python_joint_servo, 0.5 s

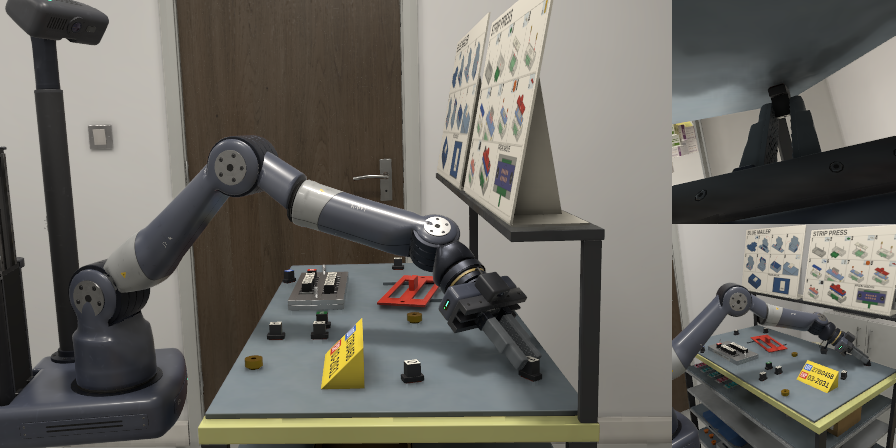R joints 25 57 50 -56 41 -105, 679 -427 35, 33 -76 -56, 92 40 0, 14. Torso joints 363. Base. Camera 351 -1225 342, 11 98 -15, 99 -11 -4
arm.servo_j([0.442, 0.988, 0.865, -0.980, 0.714, -1.837])
arm.gripper.move(0.014)
torso.move(0.363)
base.move(0.000, 0.000, 0.000)

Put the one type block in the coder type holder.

arm.servo_j([0.398, 0.904, 1.002, -1.043, 0.721, -1.736])
arm.gripper.move(0.008)
